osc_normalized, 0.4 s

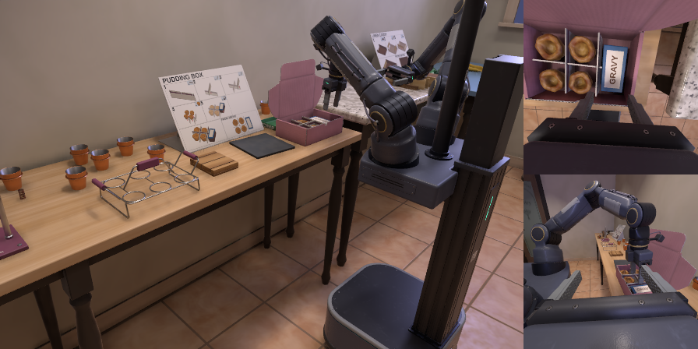R 338 -231 247, 19 98 -7, 98 -18 11, 110. L 483 -74 128, 10 0 -99, 0 -100 0, 62. Base. Camera -488 1312 598, 63 -64 -44, -70 -71 3

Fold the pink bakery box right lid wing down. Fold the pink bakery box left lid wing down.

[0.000, 0.000, 0.000, 0.000, 0.000, 0.000, -1.00, 0.043, 0.242, 0.227, -0.004, -0.004, -0.367, 0.06, 0.000, 0.000, 0.000]
